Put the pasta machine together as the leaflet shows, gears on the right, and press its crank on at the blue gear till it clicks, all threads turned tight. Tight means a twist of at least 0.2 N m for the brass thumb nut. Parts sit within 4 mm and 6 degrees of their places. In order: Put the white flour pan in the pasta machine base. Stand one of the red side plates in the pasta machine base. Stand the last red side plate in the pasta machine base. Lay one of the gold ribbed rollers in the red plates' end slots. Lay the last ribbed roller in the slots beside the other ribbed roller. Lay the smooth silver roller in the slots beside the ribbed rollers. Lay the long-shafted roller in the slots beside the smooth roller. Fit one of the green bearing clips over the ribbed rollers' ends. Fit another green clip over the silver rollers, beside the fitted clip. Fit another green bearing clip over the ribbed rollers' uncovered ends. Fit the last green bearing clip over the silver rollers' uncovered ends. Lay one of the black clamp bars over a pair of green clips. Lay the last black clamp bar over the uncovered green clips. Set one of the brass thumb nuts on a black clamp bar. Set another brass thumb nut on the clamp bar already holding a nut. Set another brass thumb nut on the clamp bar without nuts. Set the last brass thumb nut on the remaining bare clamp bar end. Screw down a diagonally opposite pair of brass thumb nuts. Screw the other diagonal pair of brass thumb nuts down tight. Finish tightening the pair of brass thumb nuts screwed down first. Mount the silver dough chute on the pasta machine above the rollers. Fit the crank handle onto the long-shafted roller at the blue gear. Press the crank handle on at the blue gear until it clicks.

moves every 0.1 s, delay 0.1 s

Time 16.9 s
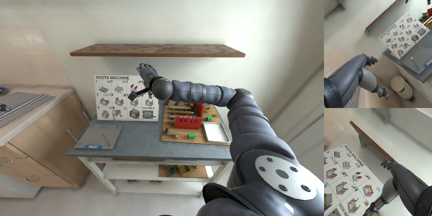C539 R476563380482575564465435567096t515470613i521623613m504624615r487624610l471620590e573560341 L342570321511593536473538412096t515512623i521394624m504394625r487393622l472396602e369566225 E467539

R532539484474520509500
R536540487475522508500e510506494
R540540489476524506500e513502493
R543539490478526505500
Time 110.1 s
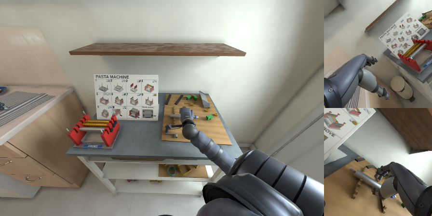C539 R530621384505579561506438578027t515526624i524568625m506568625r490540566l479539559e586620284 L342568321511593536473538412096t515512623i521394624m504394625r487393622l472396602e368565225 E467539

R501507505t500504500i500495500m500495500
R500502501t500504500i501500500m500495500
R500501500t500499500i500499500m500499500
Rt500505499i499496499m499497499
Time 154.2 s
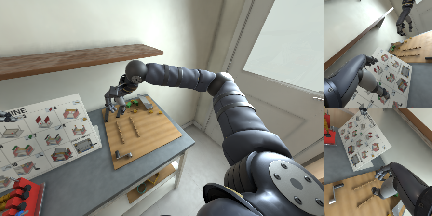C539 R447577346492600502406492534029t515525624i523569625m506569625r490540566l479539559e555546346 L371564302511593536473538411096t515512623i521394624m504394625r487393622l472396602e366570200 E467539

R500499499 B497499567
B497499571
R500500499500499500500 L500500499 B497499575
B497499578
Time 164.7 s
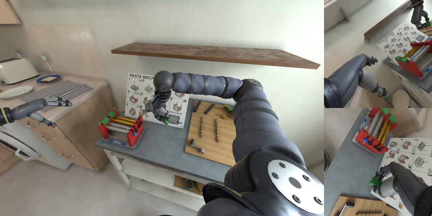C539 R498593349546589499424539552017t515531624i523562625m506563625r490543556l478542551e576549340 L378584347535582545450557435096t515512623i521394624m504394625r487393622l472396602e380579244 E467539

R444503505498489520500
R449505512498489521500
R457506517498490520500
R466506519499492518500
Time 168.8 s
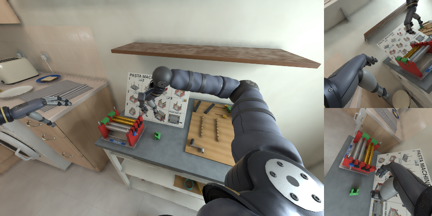C539 R486587356519598501423514562050t514514625i524579626m506579625r490540565l478540557e574551341 L378583347535582545450557435096t515512623i521394624m504394625r487393622l472396602e380579244 E467539

R564495506500523485500
R564498508500522487500l501500501e528495484
R565500510499521488500
R565503512499520489500l500499501
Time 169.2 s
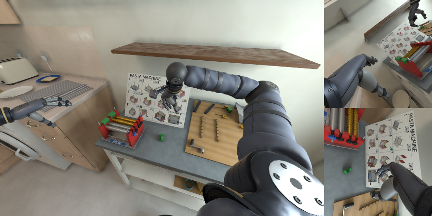C539 R514586359537592492452527584050t514514625i524579626m506579625r490540566l479540559e585549335 L378584347535582545450557435096t515512623i521394624m504394625r487393622l472396602e380580244 E467539

R564506516499519490500l500499501
R561509523499518490500
R559513528499518489500
R556517531499517489500
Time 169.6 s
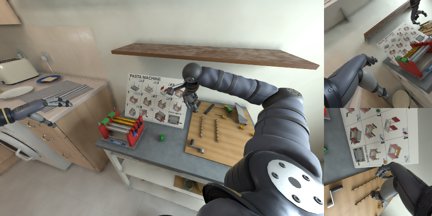C539 R541589366546586478482533593050t514514625i524579626m506579625r490540566l479539560e597551326 L378584347535582545450557435096t515512623i521394624m504394625r487393622l472396602e380579244 E467539

R554520534499515491500
R553522536500512493500
R553523536502510495500
R554522533505507499500
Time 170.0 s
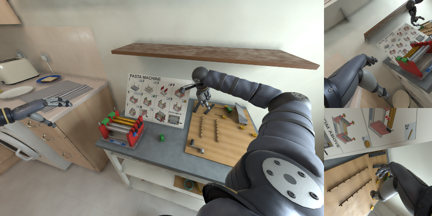C539 R565597380550580467506535594050t514514625i524579626m506579625r490540566l479539560e601553322 L378584347535582545450557435096t515512623i521394624m504394625r487393622l472396602e380579244 E467539

R556522531507505503500
R558521528510503506500
R559520526512501509500
R560519523514499511500
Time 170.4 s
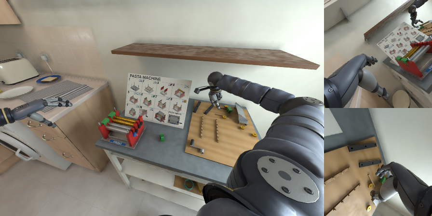C539 R592607395541588474511524597050t514514625i524579626m506579625r490540566l479539560e608553314 L378584347535582545450557435096t515512623i521394624m504394625r487393622l472396602e380579244 E467539

R559518521515498512500e518500473 Le500500501
R552515517514497512500
R543512514513497511500
R532509510510498508500
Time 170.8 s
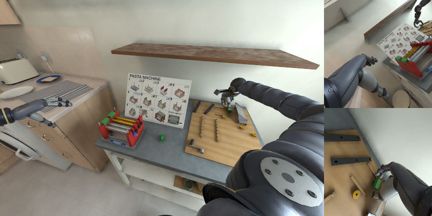C539 R611614403527596490506508599050t514514625i523579626m506579625r490540566l479539560e613553306 L378584347535582545450557435096t515512623i521394624m504394625r487393622l472396602e380579244 E467539

R521506507507499505500
R511503504504499502500
hold
hold
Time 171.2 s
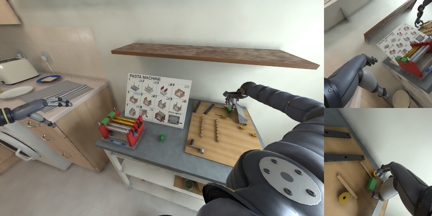C539 R619616406521598499504500600050t514514625i523579626m506579625r490540566l479539560e614553303 L378584347535582545450557435096t515512623i521394624m504394625r487393622l472396602e380579244 E467539

hold
hold
R497499504497501499500
R494497510492503498500
R489495518487505496500
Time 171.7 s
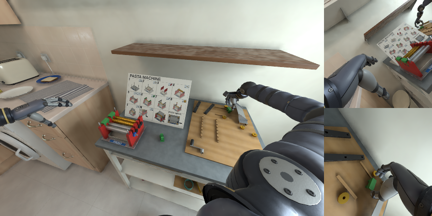C539 R619616406521598497505502600050t514514625i523579626m506579625r490540566l479539560e614553305 L378584347535582545450557435096t515512623i521394624m504394625r487393622l472396602e380579244 E467539

R485494522483507494500
R484492523482507493500
R484491521483506493500
R484490516486505493500
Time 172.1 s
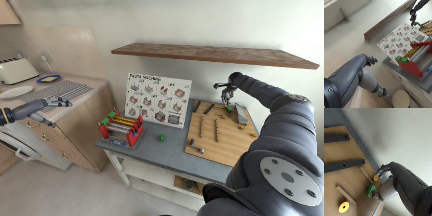C539 R614613413527593473515524596050t515514625i523579626m506579625r490540566l479539560e600554324 L378584347535582545450557435096t515512623i521394624m504394625r487393622l472396602e380579244 E467539

R483489510490504492500
R487489505494502493500
R494492502497501495500
R503498499501500498500
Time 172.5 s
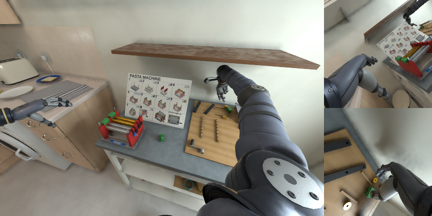C539 R607608418534584457523537590050t515514625i523579626m506579625r490540566l479539560e580554338 L378584347535582545450557435096t515512623i521394624m504394625r487393622l472396602e381579244 E467539

R511505497504499503500
R517509492508497506500
R516509485512495507500
R515508480515494507500
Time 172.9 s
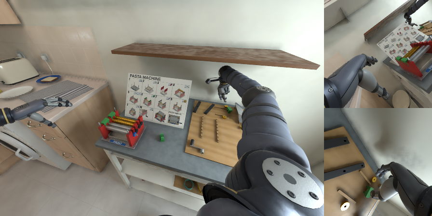C539 R611610417532587462521532592050t515514625i523579626m506579625r490540566l479539560e588554333 L378584347535582545450557435096t515512623i521394624m504394625r487393622l472396602e380579244 E467539

R515508478518493507500
R514509477518493508500
R511508480515494507500
R508506486511496506500
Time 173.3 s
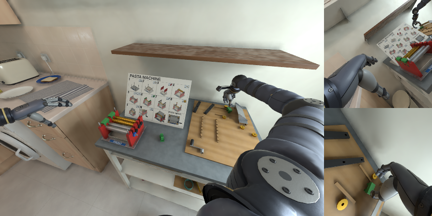C539 R617615409526596488509510599050t515514625i523579626m506579625r490540566l479539560e609553312 L378584347535582545450557435096t515512623i521394624m504394625r487393622l472396602e380579244 E467539

R504504492506497504500
Re504502494
hold
hold
